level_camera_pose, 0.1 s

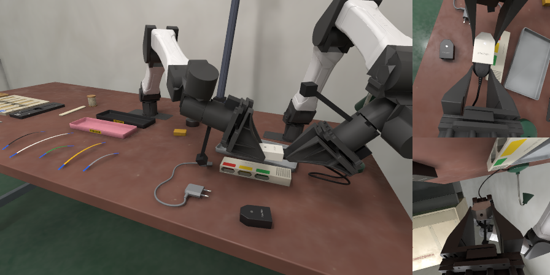R 128 236 444, 94 30 -18, 19 -1 98, 39. L 192 226 430, -59 79 17, 26 -1 97, 34. Camera 1135, 2 42 91, 100 -4 0
R532559361594530482519499598039 L548557357441579517526499597034

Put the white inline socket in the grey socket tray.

R532559361594530482519499598029 L547556358441579517526499596024
